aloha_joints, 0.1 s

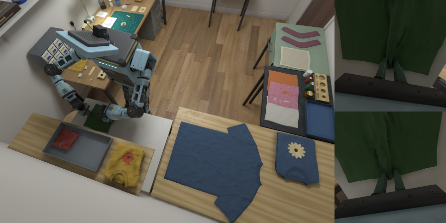R joints 90 45 -119 102 74 -53 -32, 395 -241 14, 0 6 -100, 99 10 0, 19. L joints 74 13 -101 91 63 -72 0, 366 -5 14, 0 -6 -100, -99 -10 0, 19. Torso joints 503. Base. Camera 686 805 1382, -39 -24 -89, -41 91 -7
[1.299, 0.225, -1.755, 1.594, 1.098, -1.252, 0.002, 0.17, 1.563, 0.779, -2.077, 1.773, 1.290, -0.930, -0.567, 0.17, 0.503, 0.000, 0.000, 0.000]

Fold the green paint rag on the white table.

[1.297, 0.225, -1.757, 1.590, 1.098, -1.252, 0.001, 0.16, 1.561, 0.776, -2.078, 1.766, 1.292, -0.930, -0.571, 0.16, 0.503, 0.000, 0.000, 0.000]
